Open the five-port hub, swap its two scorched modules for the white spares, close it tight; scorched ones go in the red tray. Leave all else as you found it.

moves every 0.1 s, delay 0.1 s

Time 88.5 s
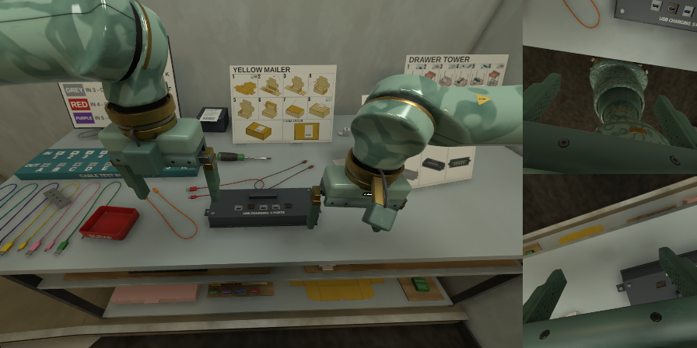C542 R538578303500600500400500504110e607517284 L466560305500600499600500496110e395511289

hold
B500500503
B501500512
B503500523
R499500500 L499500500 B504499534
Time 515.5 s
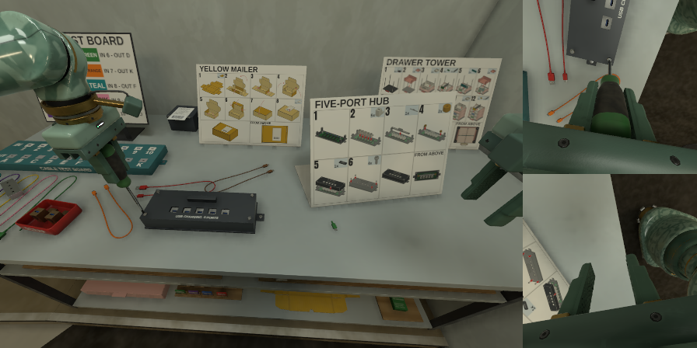C542 R583558298500600500495500400038e633528252 L426567326500600500507500400029e376522274

L500499499500446499500
L500500499500445499500
L500500500500446500500
L500499500500446500500
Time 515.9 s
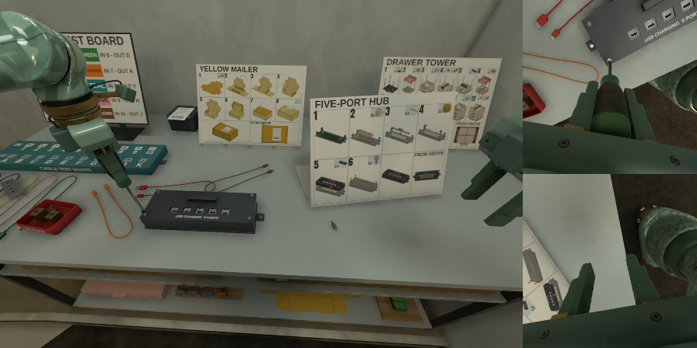C542 R583558298500600500495500400038e633528252 L426567326500600500579500439029e377518273

L500499500500446500500
L499499499500446500500
L499499499501446500500
L500499499501446500500
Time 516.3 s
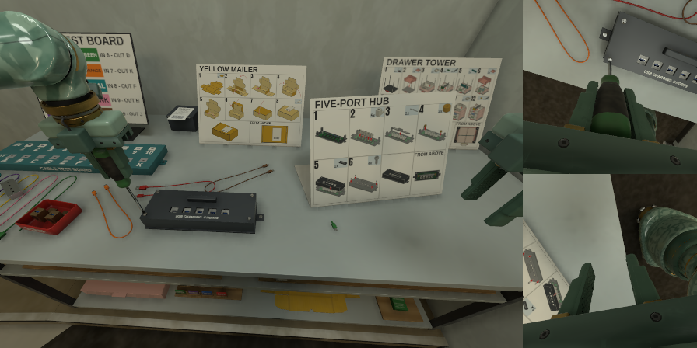C542 R583558298500600500495500400038e633528252 L426567326500600500598500518029e378514272

L500499499500446500500
L500499499500446500500e502492498
L500499500500450500500
L500500500500469500500
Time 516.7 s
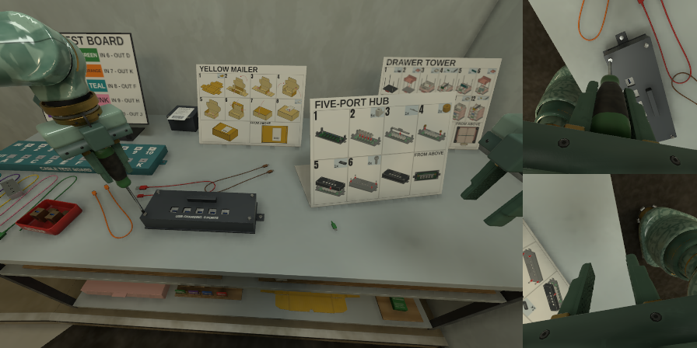C542 R583558298500600500495500400038e633529252 L426567326500600500554500584029e379509271

L500499499501489500500
hold
hold
L500501500
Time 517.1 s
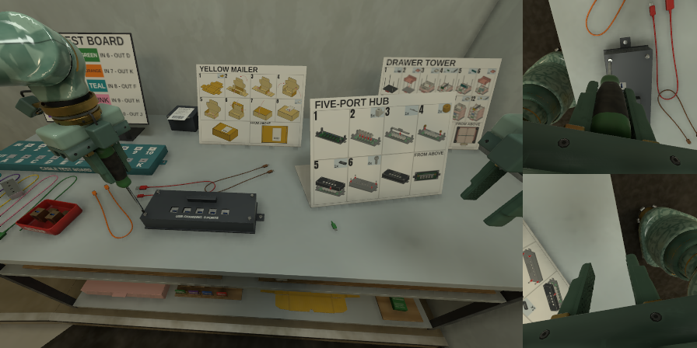C542 R583558298500600500495500400038e633529252 L426567326500600501537500593029e379508270

L499503500
L499505500
L500506500500504500500
L500505500500523500500
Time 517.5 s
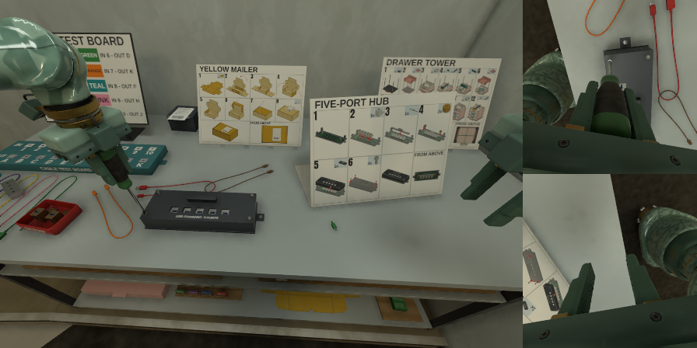C542 R583558298500600500495500400038e633529252 L426569326500600500538499592029e379509271

L500504500500544500500
L499504500499554500500
L500504500499555500500
L500504500500555500500
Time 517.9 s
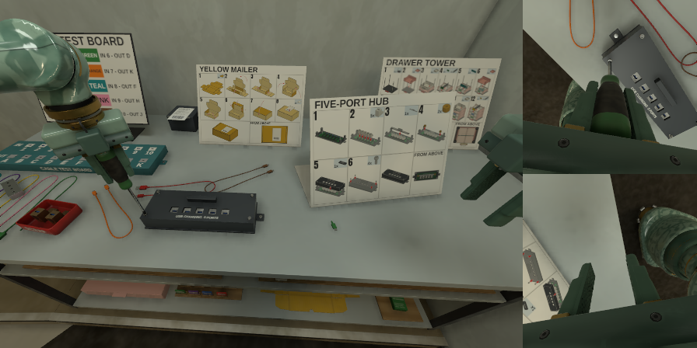C542 R583558298500600500495500400038e633529252 L426569327500600500587500550029e378513272

L500504499500555500500
L500504499500556500500
L500504500500556500500
L500504500499555500500
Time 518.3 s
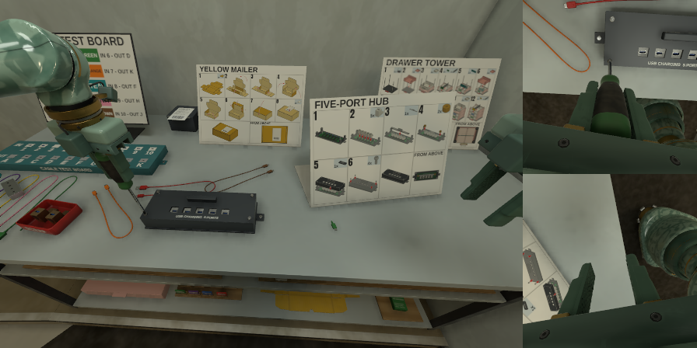C542 R583558298500600500495500400038e633529252 L426569327500600501595500469029e377518273

L500504500499555500500
L500504499500555500500
L500504499500555500500
L500504499500555500500
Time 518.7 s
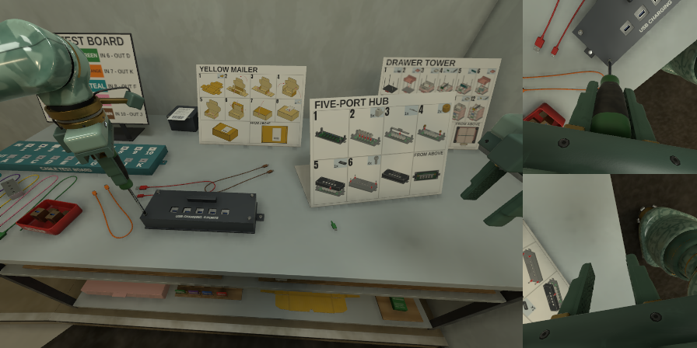C542 R583558298500600500495500400038e633529252 L426569326500600500540500408029e376522274

L500504499499556500500
L500504499499556500500
L500504499500555500500
L500504499500556500500
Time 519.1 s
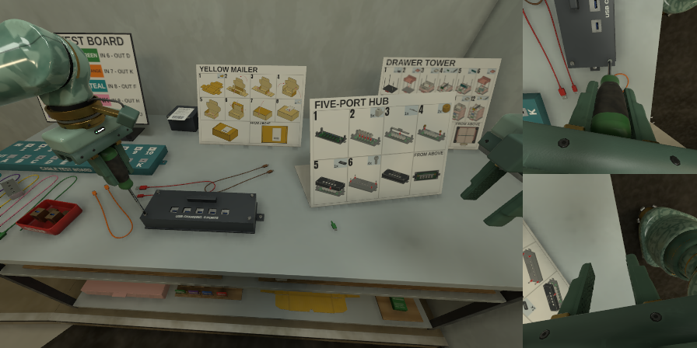C542 R583558298500600500495500400038e633529252 L427569326500600500459500409029e376527275

L500504499499556500500
L499504499499555500500
L499504499499555500500
L500504499499555500500
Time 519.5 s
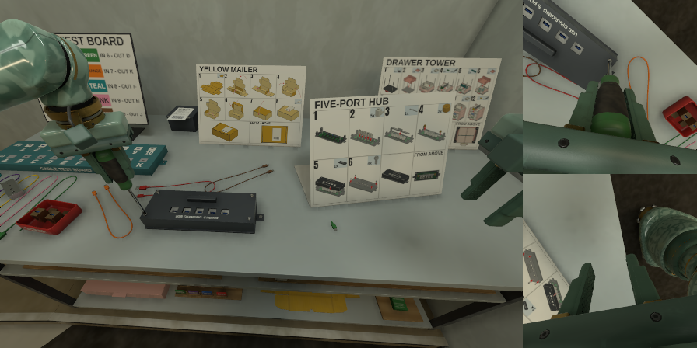C542 R583558298500600500495500400038e633529252 L426569326500600500404500470029e376532276

L500504499499556500500
L500504499499555500500
L500504499499555500500
L500504500499556500500e501508502
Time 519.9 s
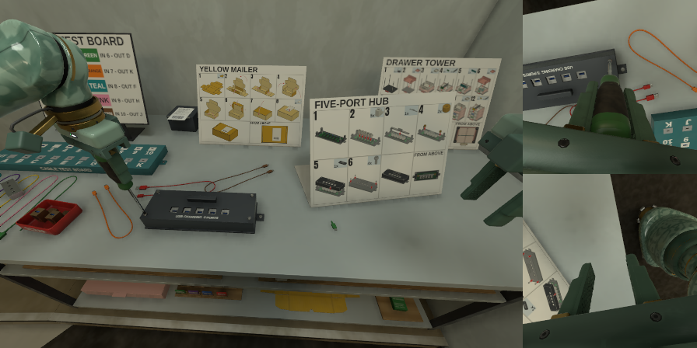C542 R583558298500600500495500400038e633529252 L426569326500600501414499552029e377536277

L499504500499555500500e500505500
L499503500499555500500
L500503500499556500500
L500503500499556500500
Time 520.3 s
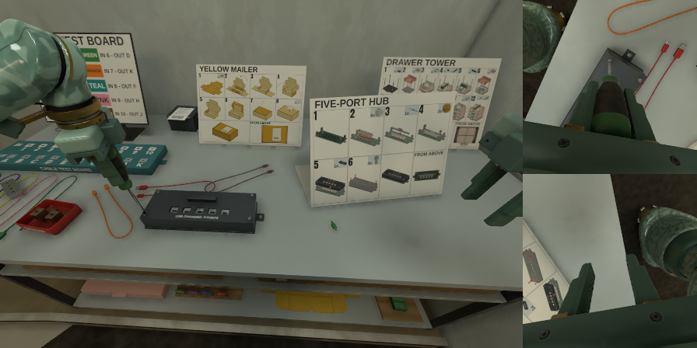C542 R583558298500600500495500400038e633528252 L426569326500600500482500598029e377539278

L500502499499552500500
L500498499500532500500
L500494500500507500500
L500493499500478500500
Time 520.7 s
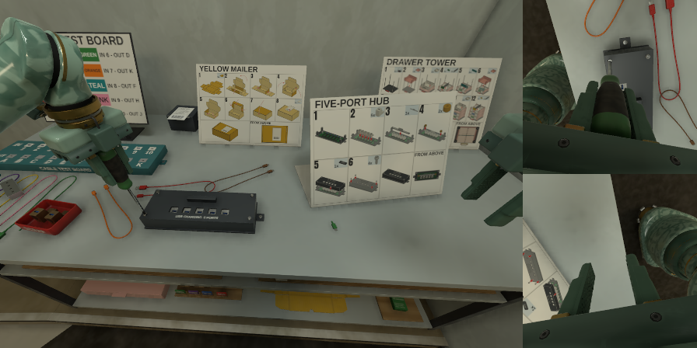C542 R583558297500600500495500400038e633528252 L426568326500600500539500592029e379545280

L501496499500455500500e495483496
L500499499501446499500e494481494
L500500499501445499500
L500499499501445500500
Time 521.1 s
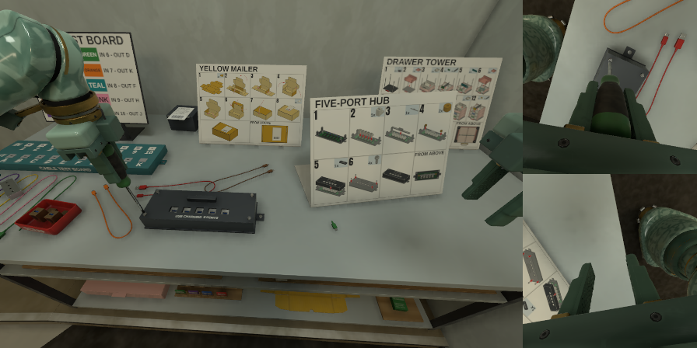C542 R583558297500600500495500400038e633528252 L426567326500600500474500596029e378538278

L500499499501445500500
L500499499501445500500
L500499500501445500500
L500499500500445499500
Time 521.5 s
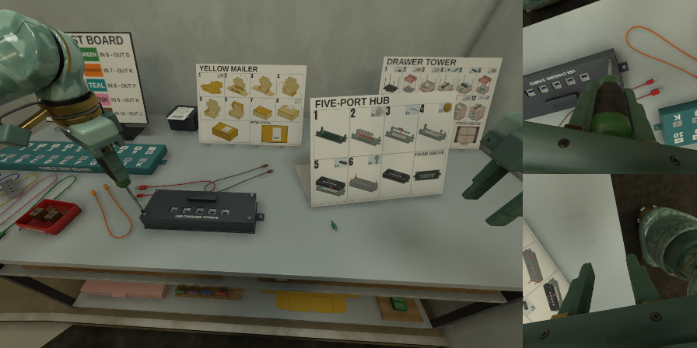C542 R583557297500600500495500400038e633528252 L427567326500600500410500544029e376533277

L500499500500445499500
L500499499501445500500
L500500499501445500500
L501500500500445500500
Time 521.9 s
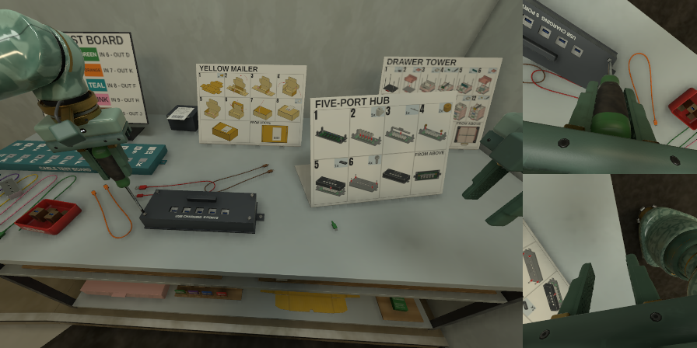C542 R583557297500600500495500400038e633528252 L427567326500600501408500461029e376528275

L500499500500445500500
L500499500500444500500
L500499500500444500500
L500499500500444500500
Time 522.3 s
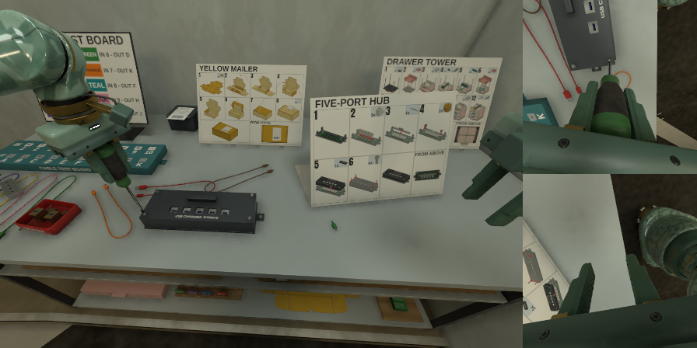C542 R583558297500600500495500400038e633528252 L426567326500600500469500405029e376523274

L500499500501445500500
L500499500501445500500
L500499499500444499500
L499500499500445499500
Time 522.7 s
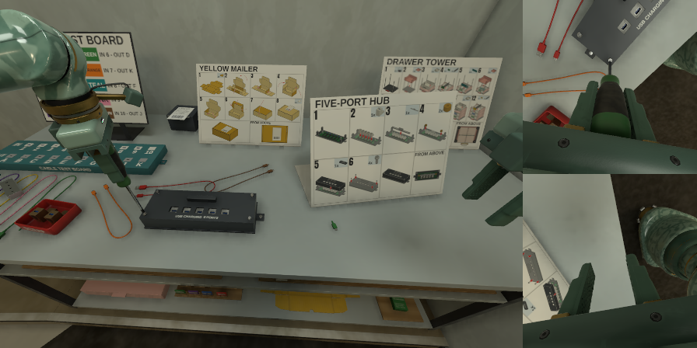C542 R583557297500600500495500400038e633528252 L426567326500600500551500414029e377519273

L499500500500448500500
L500499500500468500500
hold
L500499499500499500500
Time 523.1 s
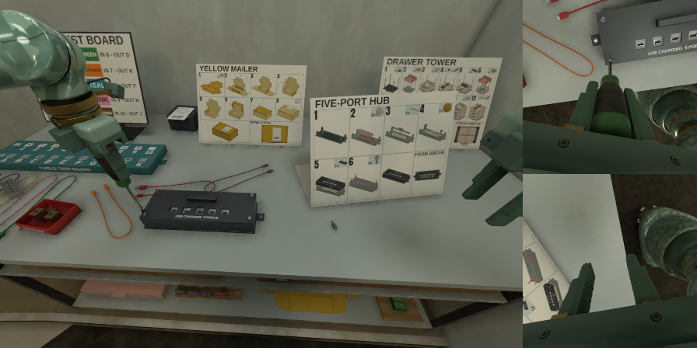C542 R583558297500600500495500400038e633528252 L426567326500600500591500459029e377516272

hold
hold
L500501500
L500503500
L500505500
